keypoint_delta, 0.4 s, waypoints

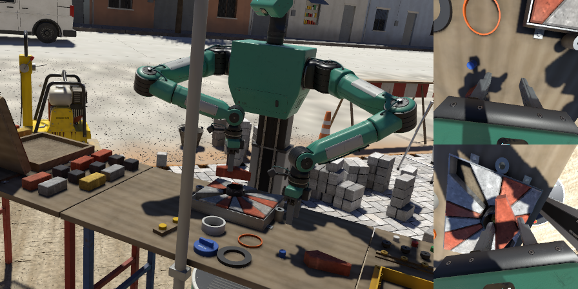R 109 601 1657, 0 100 0, -7 0 100, 46. L 316 648 1337, 0 100 0, 48 0 88, 56. Base. Camera 748, 3 30 95, 100 -9 0

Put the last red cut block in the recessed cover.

R612514491514500511490500485 L583510388498500500504499497 B500500500
